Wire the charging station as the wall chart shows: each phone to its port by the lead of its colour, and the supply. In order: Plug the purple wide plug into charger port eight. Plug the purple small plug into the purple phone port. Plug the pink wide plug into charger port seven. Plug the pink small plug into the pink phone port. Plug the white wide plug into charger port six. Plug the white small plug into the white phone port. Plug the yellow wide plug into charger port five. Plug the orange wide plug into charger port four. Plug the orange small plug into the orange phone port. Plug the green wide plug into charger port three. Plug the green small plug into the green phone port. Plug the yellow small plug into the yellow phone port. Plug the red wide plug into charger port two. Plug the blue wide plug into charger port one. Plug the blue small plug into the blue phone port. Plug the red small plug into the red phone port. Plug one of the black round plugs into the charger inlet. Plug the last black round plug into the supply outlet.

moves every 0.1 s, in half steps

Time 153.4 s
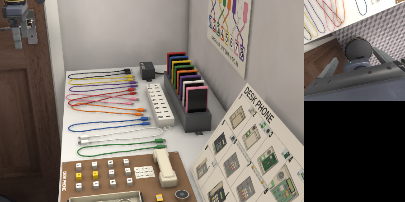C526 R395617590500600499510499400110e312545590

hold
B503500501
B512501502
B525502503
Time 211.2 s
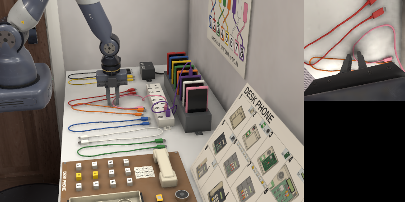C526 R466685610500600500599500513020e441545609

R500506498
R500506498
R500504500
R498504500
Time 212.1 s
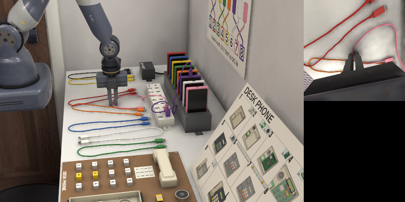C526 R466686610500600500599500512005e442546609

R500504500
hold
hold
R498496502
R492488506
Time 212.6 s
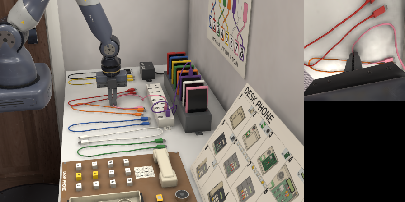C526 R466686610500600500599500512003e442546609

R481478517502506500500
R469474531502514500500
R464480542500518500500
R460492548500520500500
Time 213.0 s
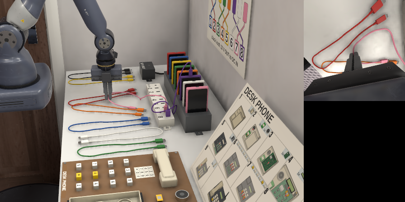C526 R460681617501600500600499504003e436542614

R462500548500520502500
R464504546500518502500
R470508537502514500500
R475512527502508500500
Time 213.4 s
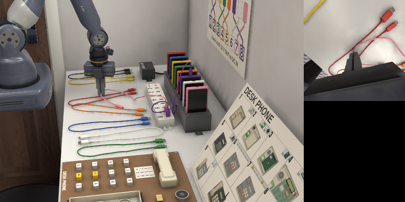C526 R453682626500600500600500490003e434541621

R483514515500504500500
R492510506500502500519
R496504502
R498500500
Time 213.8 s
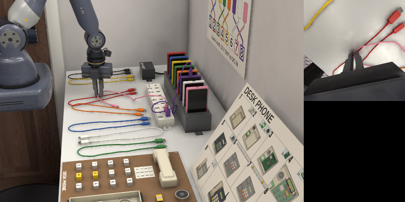C526 R451684629500600500599500488014e435543624

hold
hold
hold
hold
R500486498
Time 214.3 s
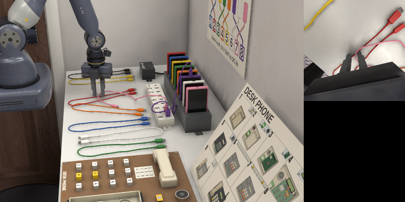C526 R450684629500600500599500488022e435543624

R500470498
R500448494502504496500
R500434490506512492500
R501446488509528488500
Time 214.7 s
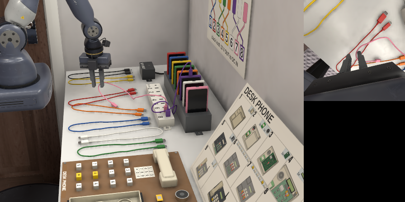C526 R451674628503600502599497484022e424535619

R504464490513542483500
R506476492513546483500
R504482492513544485500
R504484494511540487500
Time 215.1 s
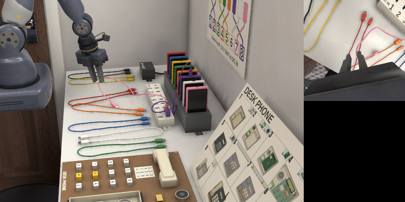C526 R452668626517598508588489453022e416530615

R504486494509536488500
R504486494509534488500
R504486492510532490500
R504486492510532490500
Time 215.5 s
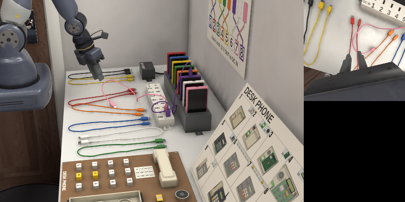C526 R453665624529595510569486429022e412528613

R504488492509530488500
R504488492507532488500
R504488490509532488500
R503486488509532488500
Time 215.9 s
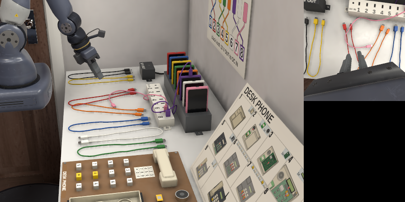C526 R453662623540591507548486413022e408527613

R505488488509532488500
R507490486509534488500
R509492484509536488500
R511494481507538488500
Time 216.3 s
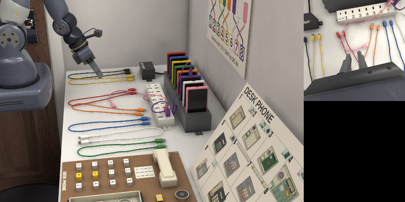C526 R455660620550587502522489403022e407527613

R513496477507544486500
R517502475509548484500
R521506475509552484500
R521510475505554482500
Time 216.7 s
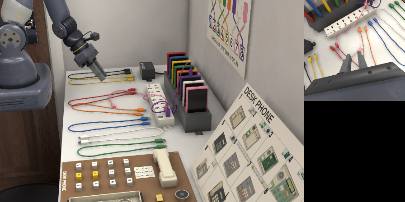C526 R460661614558581487484495401022e412529617

R521514475501554480500
R519518477499548480500
R521520477499542480500
R523524479497530486500
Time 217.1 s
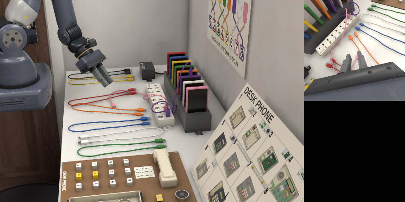C526 R464665610561572466452500413022e425537627

R525528479498518494500
R521524483
R514516489
hold
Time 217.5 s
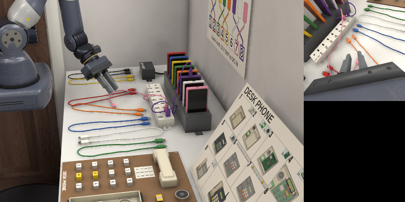C526 R468669607560571463447500415022e433543629

R500500498
hold
hold
R500506500500504500500
R500512502500510500500
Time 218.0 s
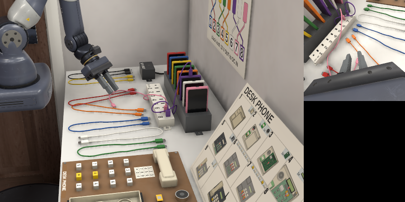C526 R468670607559571461445500416022e434544630

R500516504500518500500
R500516502500526498500
R498518502500530500500
R496518502500530500500
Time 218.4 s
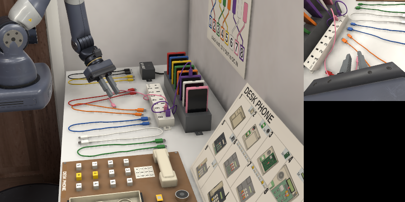C526 R468674608551571450430500429022e436548635

R496518502502530500500
R498518500502528500500
R496518500500528500500
R496518500500530500500
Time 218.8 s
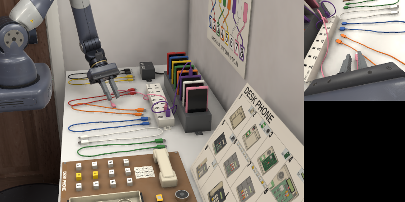C526 R468678608541571442418501443022e439552639

R496520500500526500500
R496522500500520500500
R498522498
R500520498500504500500
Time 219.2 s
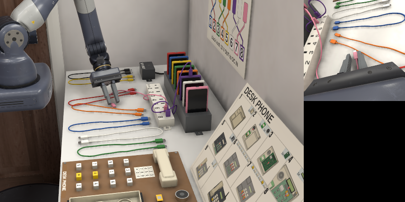C526 R467683608531570436410500456022e442557642

R498514498
R498508500
hold
R500506500502498502479
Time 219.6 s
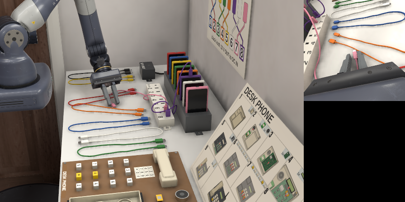C526 R467684608531570436410500457021e443559643

hold
R500506500
hold
hold
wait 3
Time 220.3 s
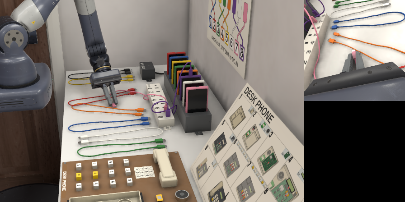C526 R467684608531570436410499456011e443559643

R502490500
R502470500504500498500
R502434498508494494500
R504406498512484489500
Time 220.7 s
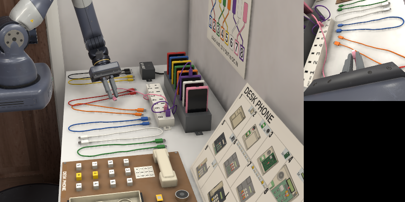C526 R468674608535572440412504453011e438551639

R508394494518470489500
R511398483520454493500
R512408463516446497500
R513420443510442500500
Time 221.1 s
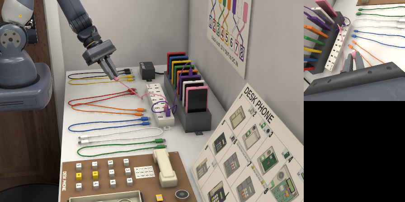C526 R470653603554577466433515427011e414530618

R515440429502446502500
R516456421494452504500
R519472431488460507500
R521480443486466509500
